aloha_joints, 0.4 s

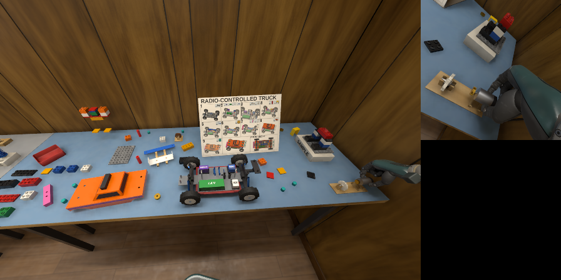R joints 70 72 -79 55 116 -50 -45, 578 -553 878, 3 1 -100, 96 28 4, 13, tips 15 27 124, 16 65 125, 7 44 64, -10 41 57, -21 41 52. Torso joints 664. Base. Camera 134 11 1391, 72 16 -67, 21 -98 0
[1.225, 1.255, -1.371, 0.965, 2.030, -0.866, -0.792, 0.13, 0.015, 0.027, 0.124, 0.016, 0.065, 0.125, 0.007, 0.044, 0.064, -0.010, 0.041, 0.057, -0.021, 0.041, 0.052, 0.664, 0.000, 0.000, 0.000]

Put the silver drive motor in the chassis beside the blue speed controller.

[1.236, 1.260, -1.370, 0.975, 2.019, -0.874, -0.780, 0.00, 0.017, 0.044, 0.119, 0.018, 0.048, 0.120, 0.007, 0.045, 0.063, -0.010, 0.042, 0.057, -0.021, 0.042, 0.051, 0.664, 0.000, 0.000, 0.000]
